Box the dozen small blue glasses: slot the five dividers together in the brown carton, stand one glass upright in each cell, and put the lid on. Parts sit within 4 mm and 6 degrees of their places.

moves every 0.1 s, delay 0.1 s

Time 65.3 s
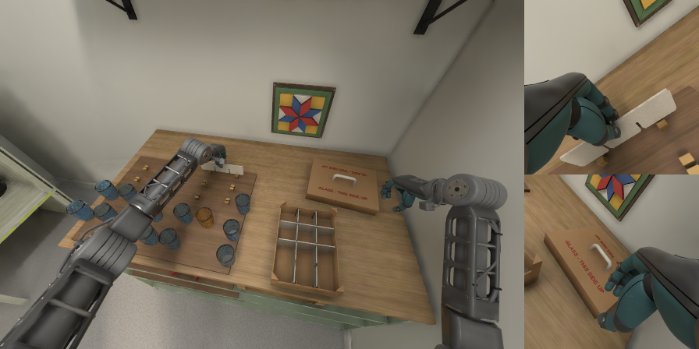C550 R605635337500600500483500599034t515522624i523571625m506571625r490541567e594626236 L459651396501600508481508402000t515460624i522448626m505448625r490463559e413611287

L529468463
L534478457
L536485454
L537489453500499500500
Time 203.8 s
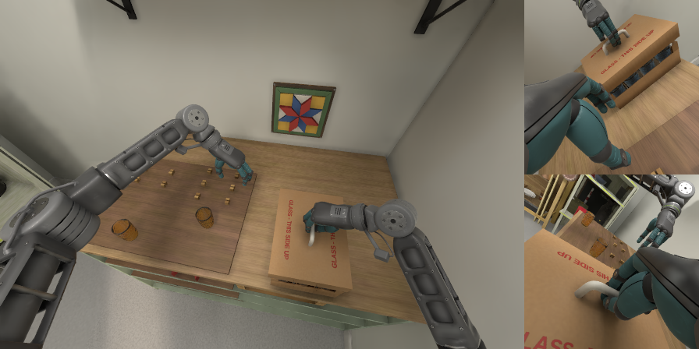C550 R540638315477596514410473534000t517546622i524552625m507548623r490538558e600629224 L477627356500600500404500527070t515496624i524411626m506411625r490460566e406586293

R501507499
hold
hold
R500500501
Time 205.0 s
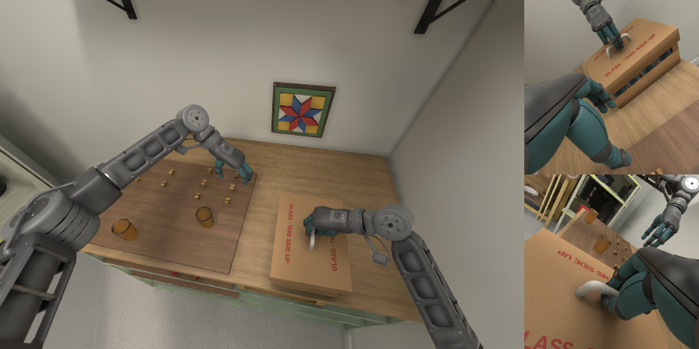C550 R540642315478596514409474533000t517546622i524552625m507548623r490538558e600630223 L477627356500600500404500527070t515496624i524411626m506411625r490460566e406586293

R500512500
R500512500
R500513500
R500512499
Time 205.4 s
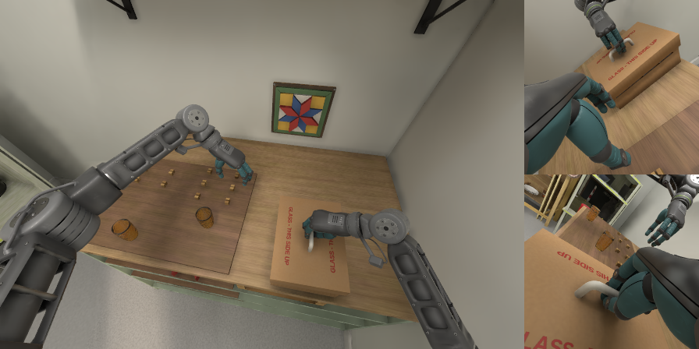C550 R540647315478596514409474533000t517546622i524552625m507548623r490538558e600631222 L477627356500600500404500527070t515496624i524411626m506411625r490460566e406586293

R500510500
R500507500
R500504500
R500502500
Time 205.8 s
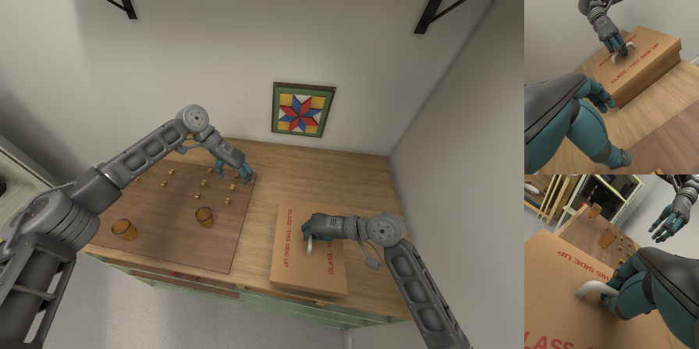C550 R540651315478596514409474533000t517546622i524552625m507548623r490538558e599633221 L477627356500600500404500527070t515496624i524411626m506411625r490460566e406586293

hold
hold
hold
R500500500t498490502i500508500m500514502r500501506
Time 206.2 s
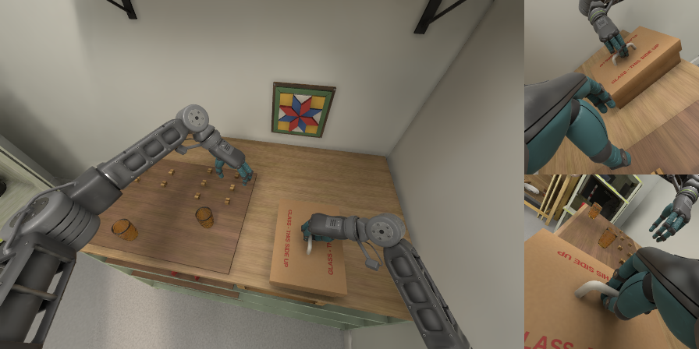C550 R540651315478596514409474533000t517546622i524552625m507548623r490538558e599633221 L477627356500600500404500527070t515496624i524411626m506411625r490460566e406586293

R500501500t497472502i500523500m497532502
Rt498465503i500535500m499533503
Rt499469501i500526500m499525501r500502503
R502502499t500473501i500512500m500510500
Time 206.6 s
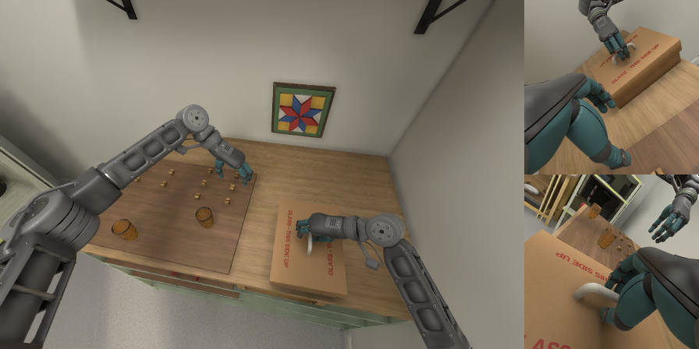C550 R539650315477596514409474533038t515527623i524580626m506579626r490539564e599633221 L477627357500600501404500527070t515496624i524411626m506411625r490460566e406586293

R502503498t500476500i500501500m500503500
R502503498t500477500
R502502498t500479499
R503501498t500481499
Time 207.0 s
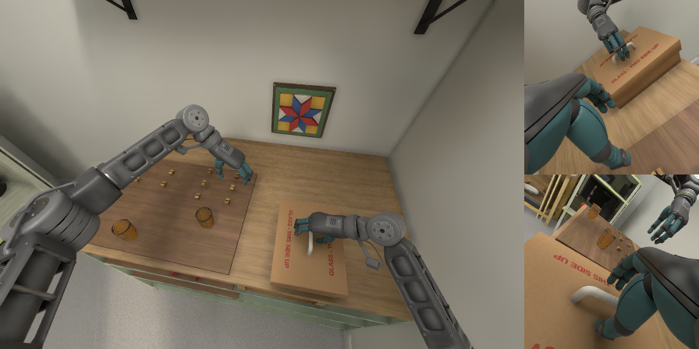C550 R539649315478596514409474533058t515511624i524585625m506585626r490540566e599632221 L477627357500600501404500527070t515496624i524411626m506411625r490460566e406586293

R504498497
R504495497t500490499
R503490498t500496500
R501483499t500509501
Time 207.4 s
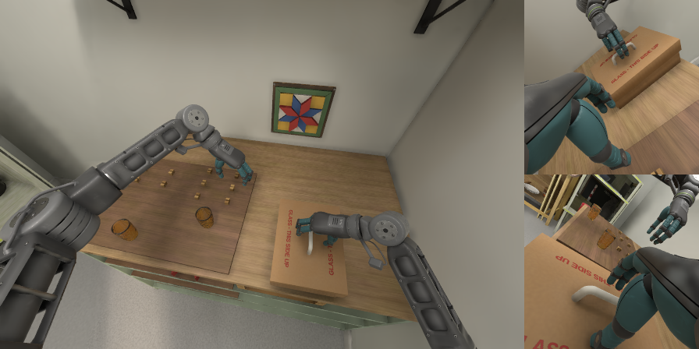C550 R541647314478597514409474534074t515495623i524585625m506585626r490540566e600632221 L477627356500600500404500527070t515496624i524411626m506411625r490460566e406586293

R501477501t500513502
R502468502498500497500t500511501
R505461506495500492500t500506500
R512462513493500488500t500503500
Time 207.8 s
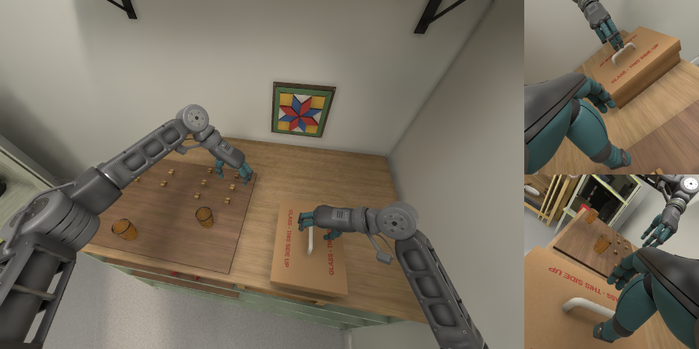C550 R542635315482598511408480534062t515508624i524585625m506585626r490540566e602627227 L477627356500600500404500527070t515496624i524411626m506411625r490460566e406586293

R519470520491500486500
R521480520492500488500
R519489517494500491500
R512496510497500495500
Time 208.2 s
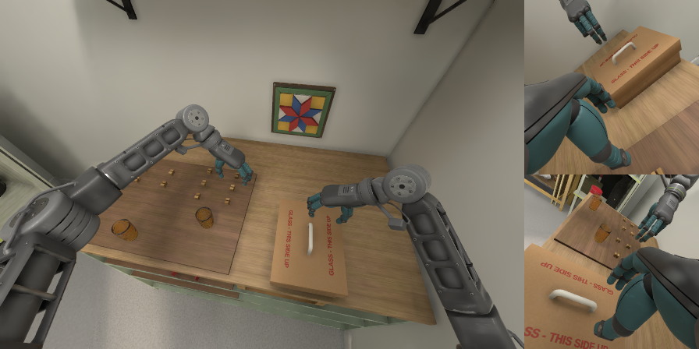C550 R549626321497600502406497535060t515509624i524585625m506585626r490540566e602617238 L477627357500600501404499527070t515496624i524411626m506411625r490460566e406586293

R505499504
hold
hold
hold
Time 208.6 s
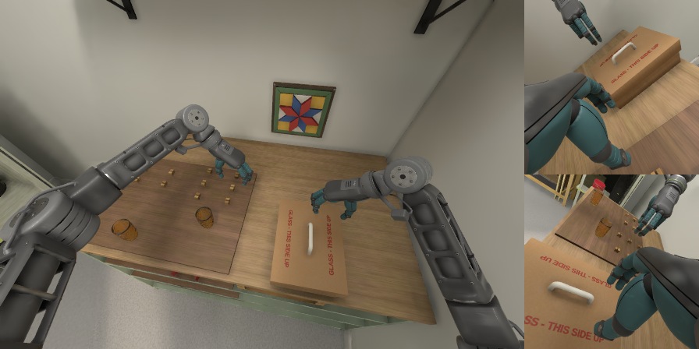C550 R551626323500600500406500535060t515509624i524585625m506585626r490540566e601614241 L477627356500600500404500527070t515496624i524411626m506411625r490460566e406586293

hold
hold
hold
hold
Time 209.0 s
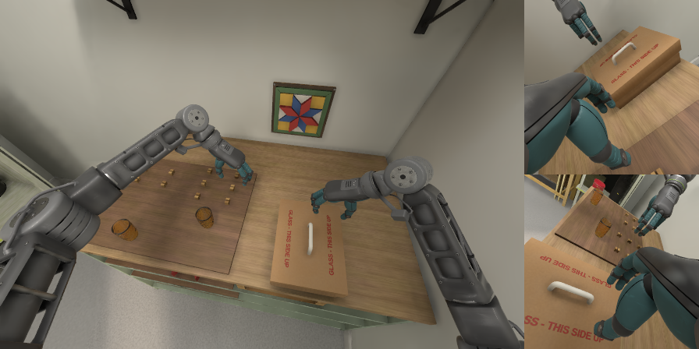C550 R551626323500600500406500535060t515509624i524585625m506585626r490540566e601614241 L477627356500600500404500527070t515496624i524411626m506411625r490460566e406586293

hold
hold
hold
hold
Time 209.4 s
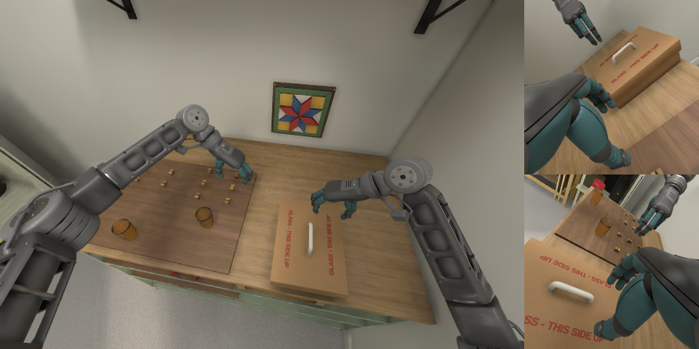C550 R551626323500600500406500535060t515509624i524585625m506585626r490540566e601614241 L477627356500600500404500527070t515496624i524411626m506411625r490460566e406586293

done
